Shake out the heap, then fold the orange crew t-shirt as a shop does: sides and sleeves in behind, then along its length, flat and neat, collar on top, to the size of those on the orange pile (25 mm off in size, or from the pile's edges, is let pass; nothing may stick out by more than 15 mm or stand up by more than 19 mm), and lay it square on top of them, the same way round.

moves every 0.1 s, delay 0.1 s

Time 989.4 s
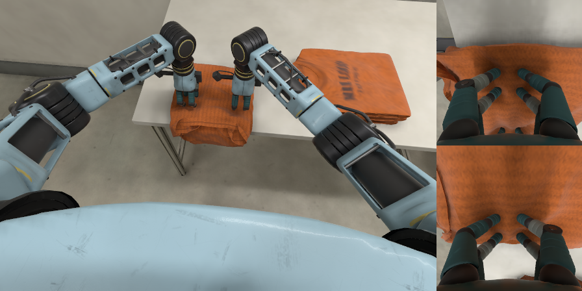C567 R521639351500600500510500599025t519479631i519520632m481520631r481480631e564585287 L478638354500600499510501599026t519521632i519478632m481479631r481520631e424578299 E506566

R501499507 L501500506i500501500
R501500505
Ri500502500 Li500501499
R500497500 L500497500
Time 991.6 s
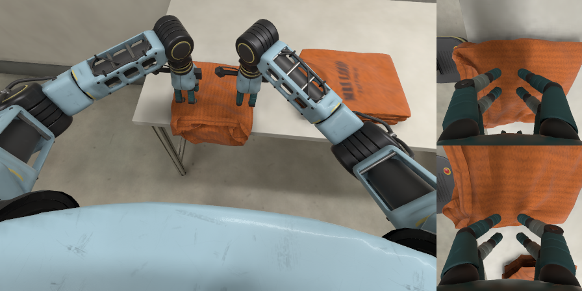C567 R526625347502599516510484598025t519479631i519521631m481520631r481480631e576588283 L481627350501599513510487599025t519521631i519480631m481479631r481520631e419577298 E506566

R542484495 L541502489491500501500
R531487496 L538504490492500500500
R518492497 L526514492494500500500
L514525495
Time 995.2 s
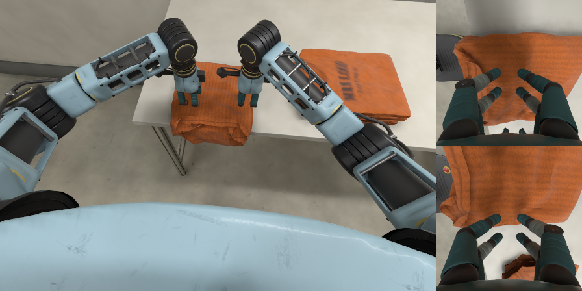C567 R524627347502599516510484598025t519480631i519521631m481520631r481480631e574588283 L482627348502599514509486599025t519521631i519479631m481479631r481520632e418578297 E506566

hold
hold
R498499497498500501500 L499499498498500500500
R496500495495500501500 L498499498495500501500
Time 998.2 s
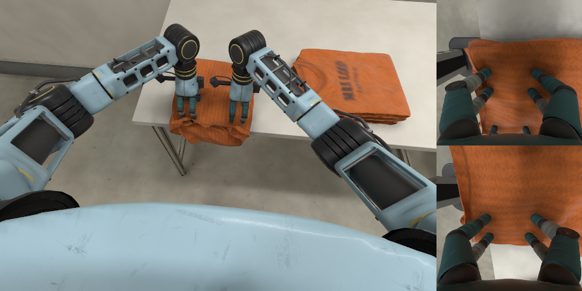C567 R518638341499599487510513599064t519463631i519543630m481536631r481464631e563587286 L479638345499599486510514599064t519544630i519464632m481464631r481542630e425580299 E506566

R500500495502500500500i500501501e506502498 L500501494502500500500t500489500i500514498m500513498r500484500e494499499
R500500495502500500500i500499501e507502498 L500501494502500500500t500479499i500525494m500525495r500470497
R500500495502500500500i500497501 L500501494502500500500t500473496i500532490m500533490r500461492
R500499494i500496501 L499500494i500522493m500523493r500472494
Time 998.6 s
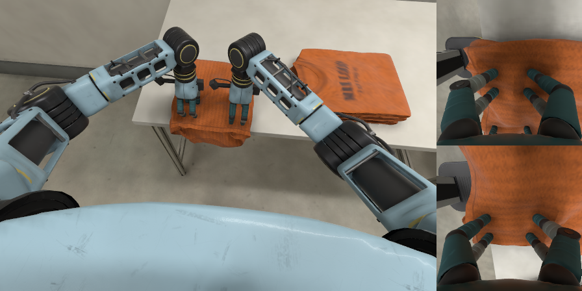C567 R518638340499599490510510599065t519463631i519544630m481537631r481463631e565588285 L479638343499599490510511599035t519531630i519480629m481479629r481527629e423579298 E506566

R500499494502500500500i500495501 L499500494501500500500t500489499i500510498m500511498r500487498
Ri500495501 Lt500496501i500500503m500500503r500499502
Ri500495500 Lt500500502i500496504m500498503r500502502
Li500496504m500497503r500502502
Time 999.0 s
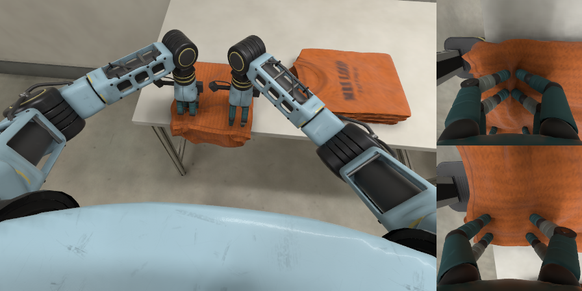C567 R518638338499600492510508599060t519463631i519540631m481537631r481463631e567589284 L479638342499600491510509599007t519517628i519493626m481493626r481511627e421580297 E506566

Lt500501501i500497503r500503502
Ri500499500 Lt500501501i500497502m500497502r500503502
L501499499t500501501i500497502m500497502r500503502
hold
Li500498501m500498501r500502501
L501500499r500502501
hold
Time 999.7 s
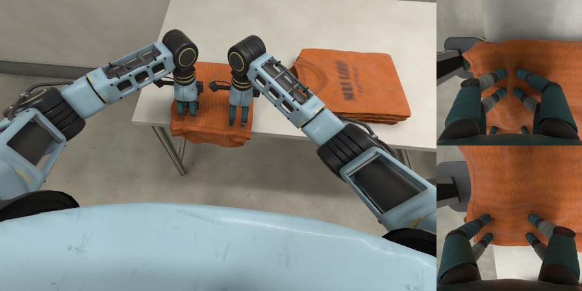C567 R518638338499600492510508599058t519463631i519538631m481537631r481463631e567589284 L479638342499600491510510599015t519519630i519488630m481488630r481515630e421580297 E506566

Lt500501501i500499501m500499501
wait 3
Lt500499500
hold
Rt500494500i500505500m500506500r500494500
R500498499t500482500i500517500m500518500r500482500 L501498499t500509502i500489502m500489502r500511503
R500496499t500480500i500520500m500520500r500480500 L501496499t500526502i500470503m500470503r500529503
R500494499i500518500 L500493499t500537500i500458500m500458500r500540501
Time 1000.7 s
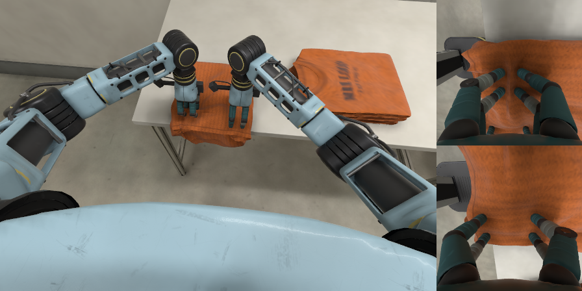C567 R518638338499600492510508599078t519452631i519546631m481547632r481454632e567589284 L479638342499600491510510599024t519523632i519483632m481482632r481519631e421580297 E506566

R501493499i500513499 L500492499t500533498i500464498m500465498r500537498
R501492499i500506500 L500492499t500524496m500478497r500530495
R501491499i500501500 L500491499t500509498r500522494
R500490499i500498500 L500490499t500500499r500515495
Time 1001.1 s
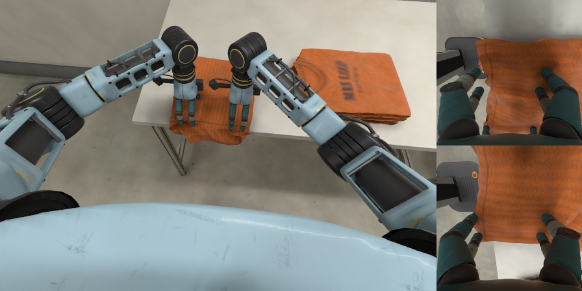C567 R518635338499600492510508599102t519442631i519561631m481558631r481443631e567589284 L479636342499600491510509599101t519561631i519444632m481444632r481559631e421579298 E506566

R500490499 L500490499t500496501r500502500
R500492499 L501493499t500496502i500505501m500505501r500490504
Lt500498501i500499500m500499500r500491503
L501498499i500499500m500499500r500493502
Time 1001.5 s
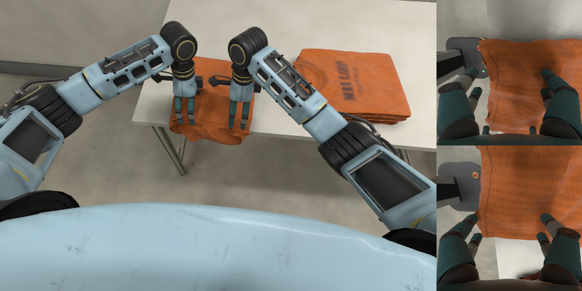C567 R518633338499600492510508599100t519442631i519558631m481558631r481443631e567588284 L479633342499600491510509599098t519558632i519444631m481444632r481562630e421578298 E506566

hold
hold
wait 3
R501501499497500500500 L498499501498500500500
R502502500494500500500 L497500502496500500500
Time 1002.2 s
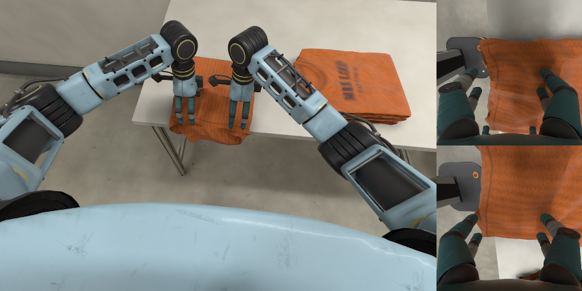C567 R518632338499600492510508599100t519442631i519558631m481558631r481443631e567588284 L479633342499600490510510599099t519558632i519442631m481442631r481558631e421578298 E506566

R502505500493500501500 L496503502495500500500
R502507501494500501500 L497507501495500500500
R502508500 L498508500496500501500
R501506499498500500500 L499506499
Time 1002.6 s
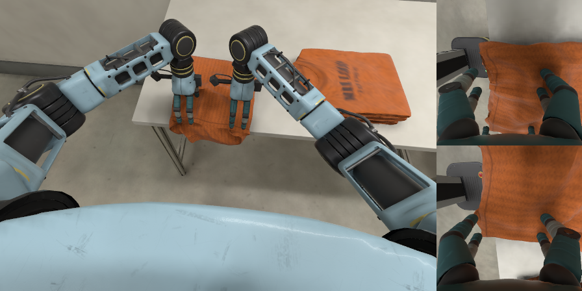C567 R519634339498599484510516598100t519442631i519558631m481558631r481443631e565587286 L478634343499599485510515598099t519558631i519442631m481442631r481558631e422578299 E506566

R501503497 L500503497
R501501496 L500501494
R501500495 L499500491
R501500494 L499500489
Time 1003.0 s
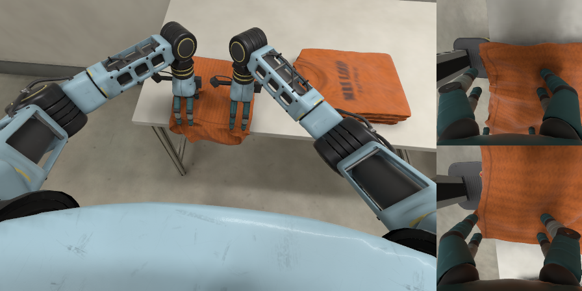C567 R519636338499599483510517598100t519442631i519558631m481558631r481443631e565587286 L478635342498599484510517598099t519558631i519442631m481442631r481558631e423578299 E506566

R501499493 L499499488
R500499493 L499500488
R500499493 L499500488
R500500493 L499500488r500500499
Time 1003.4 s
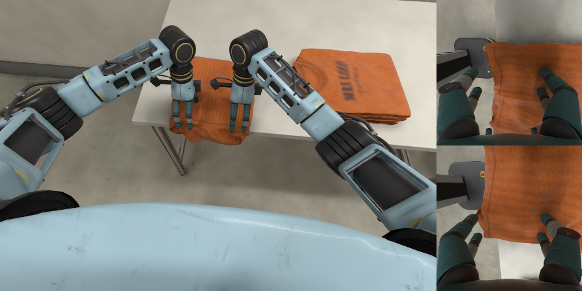C567 R519636336499599483510517598100t519442631i519558631m481558631r481443631e566588285 L477635338498599484509516598100t519558631i519442631m481442631r481558631e420579297 E506566

R501500494 L500499490
R501500495 L500499492
L500499494
R501498498
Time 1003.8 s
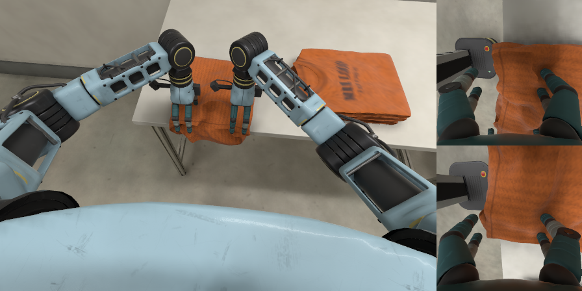C567 R519636335499599483510517598100t519442631i519558631m481558631r481443631e567589284 L477635336498599484510516598100t519558631i519442631m481442631r481559630e419580296 E506566

R500494498501500500500 L500495497501500500500r500500501
R500489498503500500500 L500489498503500499500
R500483498506500500500 L500482498506500499500
R501479497507500499500e511496501 L500479498507500499500r500499500
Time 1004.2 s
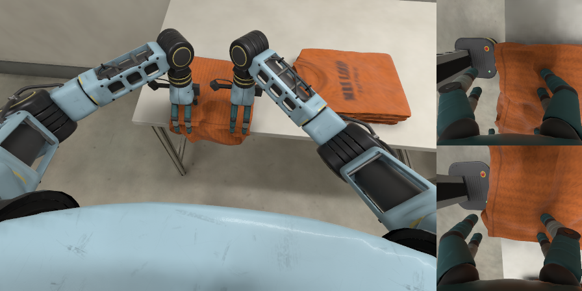C567 R519634334499599485510515598100t519442631i519558631m481558631r481443631e567589283 L477633335499599486510514598100t519558631i519442631m481442631r481559631e418580296 E506566

R501483498506500499500e509495502 L500483498
R501490498e506495503 L501490498503500500500
hold
hold
